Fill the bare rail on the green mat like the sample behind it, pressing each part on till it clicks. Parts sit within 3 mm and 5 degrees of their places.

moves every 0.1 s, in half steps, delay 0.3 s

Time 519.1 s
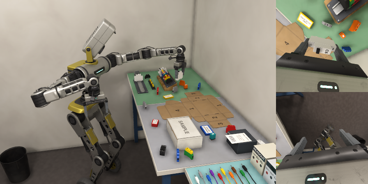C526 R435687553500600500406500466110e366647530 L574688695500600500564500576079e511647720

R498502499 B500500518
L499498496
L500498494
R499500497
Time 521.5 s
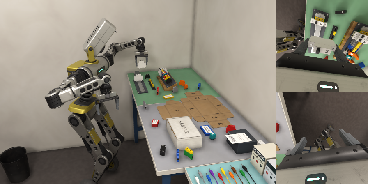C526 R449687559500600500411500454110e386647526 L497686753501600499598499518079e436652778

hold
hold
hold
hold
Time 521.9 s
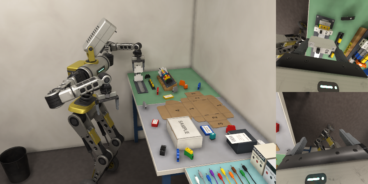C526 R449687559500600500411500454110e386647526 L492697756500600499599500517079e423647778

L500500500
L500510500
L502530501
L501544502
L501550502
L499552502
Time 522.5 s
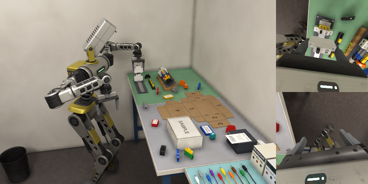C526 R448687559500600500411500454110e386647526 L492697756500600499599500517079e423647778

L499554502
L499550502
L499544502
L500536500e508506500
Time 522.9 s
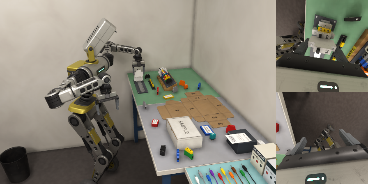C526 R449687559500600500411500454110e386647526 L492708756500600499599500517079e423647778

L500526500e504510501
L500520500e506504500
L500526500e504500501
L500530500
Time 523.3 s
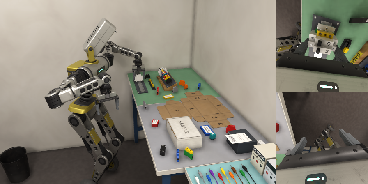C526 R448687559500600500411500454110e386647526 L492719757500600499599500517079e425647778

hold
hold
hold
hold
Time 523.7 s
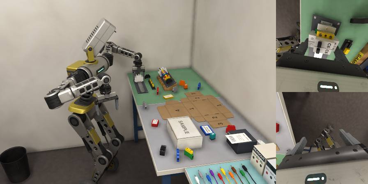C526 R448688558500600500411500454110e386647526 L492719757500600500599500517079e426647778

L500514500
L500500500
L500496500
hold
hold
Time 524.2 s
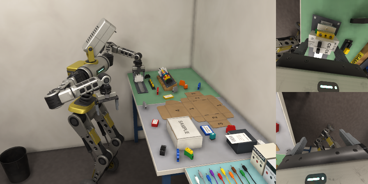C526 R448688559500600500411500454110e386647526 L492719757500600500599500517079e425647778

hold
L500496500500502500514
hold
hold
hold
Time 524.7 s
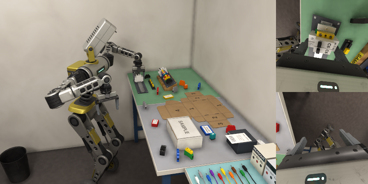C526 R449687559500600500411500454110e386647526 L492719757501600500599500517091e425647778

L500494500
L500460500
L501422498500500500471
L509398490e506504500
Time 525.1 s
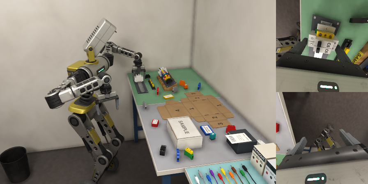C526 R449687559500600500411500454110e386647526 L492719757500600500599500516093e425647778

L524390482e530512503
L552408461499498502500
L576436442499494502500
L593466430500482500500
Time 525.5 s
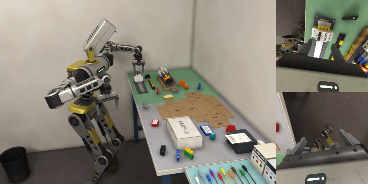C526 R448687559500600500411500454110e386647526 L495697755501600500599499516064e426648778

L601488424500468500500
L601498422502470501500
L601502422500476500500
L601502424500480500500
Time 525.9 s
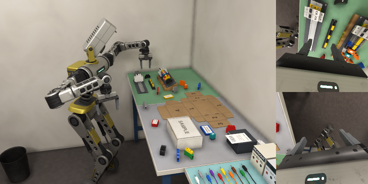C526 R448687559500600500411500454110e386647526 L514688741500600499595500530064e453650776

L598502425501480498500e604512427
L601500424501480498500e594504420
L601500424501480498500
L601502424501476498500
